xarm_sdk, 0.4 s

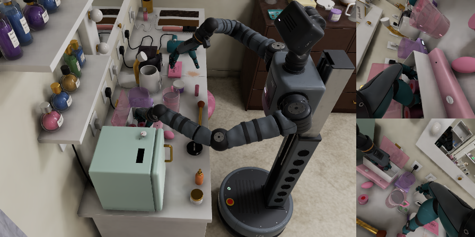R 457 -200 269, 0 0 -100, 100 0 0, 96, tips 15 -12 123, 21 106 124, 4 106 125, -13 107 122, -28 104 102. L 639 22 88, 41 12 -90, -28 96 0, 38, tips 15 -20 125, 24 -74 126, 7 -72 125, -10 -43 56, -22 -42 51. Camera 439 870 1052, 3 -69 -73, -100 -5 0
right.set_servo_cartesian([457.0, -200.5, 268.5, -179.9, -0.1, 90.0])
right.set_gripper_position(850)
right.move_thumb(14.9, -12.0, 123.1)
right.move_index(21.1, 105.6, 124.2)
right.move_middle(3.9, 106.3, 125.3)
right.move_ring(-12.6, 106.7, 121.6)
right.move_little(-28.2, 104.4, 102.2)
left.set_servo_cartesian([639.4, 22.0, 87.9, 179.8, 25.6, -164.0])
left.set_gripper_position(340)
left.move_thumb(14.8, -19.6, 124.7)
left.move_index(23.8, -73.6, 125.7)
left.move_middle(6.6, -72.3, 125.1)
left.move_ring(-10.4, -42.7, 56.4)
left.move_little(-22.1, -41.5, 51.1)

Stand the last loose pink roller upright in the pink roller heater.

right.set_servo_cartesian([456.9, -200.5, 268.6, -179.9, 0.0, 90.0])
left.set_servo_cartesian([639.4, 21.9, 88.2, 179.8, 25.6, -164.0])
left.set_gripper_position(395)
left.move_thumb(14.9, -16.4, 124.7)
left.move_index(23.8, -77.0, 125.6)
left.move_middle(6.6, -75.7, 125.1)
left.move_ring(-10.4, -40.7, 63.4)
left.move_little(-21.6, -39.6, 57.9)
